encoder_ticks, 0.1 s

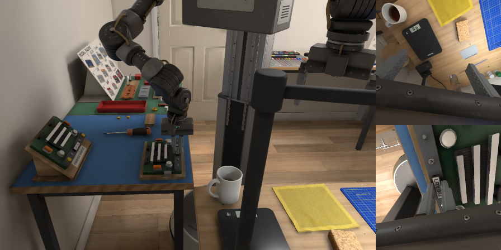R joints 56 4 -109 88 -67 -33 -46, 340 -35 46, 0 1 -100, 63 -78 -1, 12. L joints -42 132 17 127 -46 6 152, 399 413 362, 0 0 -100, 0 100 0, 110. Torso joints 926. Camera 998 479 590, -72 -51 -47, -59 81 2
2688,2095,810,3055,1284,1674,1528,12,1567,3555,2244,3491,1519,2121,3774,110,926

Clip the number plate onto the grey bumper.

2688,2093,809,3054,1280,1670,1532,22,1565,3556,2244,3490,1520,2120,3774,110,927
